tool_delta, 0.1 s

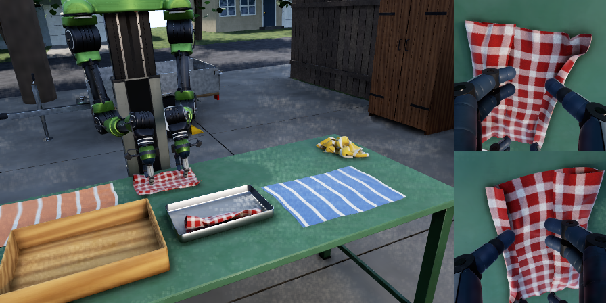R -343 618 1239, -7 98 18, -33 -19 93, 35, tips 0 -27 146, 12 25 147, -12 25 146. L -214 616 1285, -7 98 18, 37 19 -91, 35, tips 0 27 145, 12 -25 147, -12 -25 147. Base. Camera 673, -2 39 92, 100 5 0

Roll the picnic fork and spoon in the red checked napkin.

R499488499513499500503t500499500i500502500m500502500 L500508500486499500503t500501500i500499500m500498500 B500500500
